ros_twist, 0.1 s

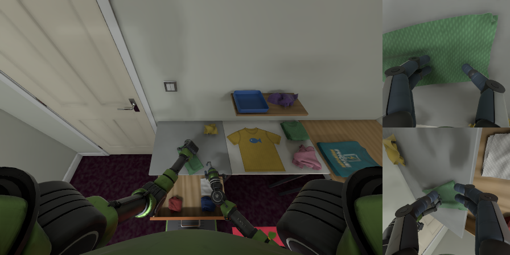R 372 -111 887, 61 14 -78, -79 -1 -62, 31, tips 0 -25 145, 12 23 146, -12 24 146. L 520 17 818, 0 0 -100, 98 22 0, 60, tips 0 40 146, 12 -39 147, -12 -37 147. Base. Head 0 55. Camera 104 -1 1760, 57 0 -82, 0 -100 0

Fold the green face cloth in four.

right_twist: {linear: {x: 0.000, y: 0.000, z: 0.000}, angular: {x: 0.00, y: 0.00, z: 0.00}}
right_gripper: {position: 0.031}
right_thumb: {thumb_x: 0.000, thumb_y: 0.000, thumb_z: 0.000}
right_index: {index_x: 0.000, index_y: 0.000, index_z: 0.000}
right_middle: {middle_x: 0.000, middle_y: 0.000, middle_z: 0.000}
left_twist: {linear: {x: -0.013, y: -0.016, z: -0.001}, angular: {x: 0.01, y: 0.01, z: -0.39}}
left_gripper: {position: 0.061}
left_thumb: {thumb_x: 0.000, thumb_y: 0.000, thumb_z: 0.000}
left_index: {index_x: 0.000, index_y: 0.000, index_z: 0.000}
left_middle: {middle_x: 0.000, middle_y: -0.009, middle_z: 0.003}
cmd_vel: {linear: {x: 0.000, y: 0.000}, angular: {z: 0.00}}
head: {pan: 0.00, tilt: 0.00}
